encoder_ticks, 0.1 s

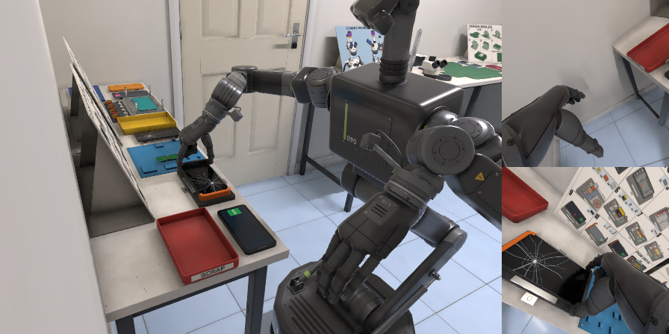R joints 71 73 -58 130 -126 77 -122, 463 -293 837, 0 0 -100, 100 -5 0, 56, tips 15 -1 125, 15 95 126, 6 45 63, -10 43 56, -22 42 51. L joints 69 68 -32 127 68 -95 47, 453 301 939, 0 0 -100, -100 0 0, 96, tips 15 12 123, 21 -106 124, 4 -106 125, -13 -107 122, -28 -104 102. Torso joints 171. Base. Camera 815 553 1341, -47 -73 -49, -85 52 6
2851,2883,1383,3523,616,2922,660,56,15,-1,125,15,95,126,6,45,63,-10,43,56,-22,42,51,2828,2819,1683,3498,2823,962,2577,96,15,12,123,21,-106,124,4,-106,125,-13,-107,122,-28,-104,102,171,0,0,2048

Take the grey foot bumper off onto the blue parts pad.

2856,2883,1386,3524,623,2927,657,42,16,22,125,16,72,127,6,45,64,-10,43,57,-22,42,51,2828,2819,1684,3498,2823,962,2577,96,15,12,123,21,-106,124,4,-106,125,-13,-107,122,-28,-104,102,171,0,0,2048
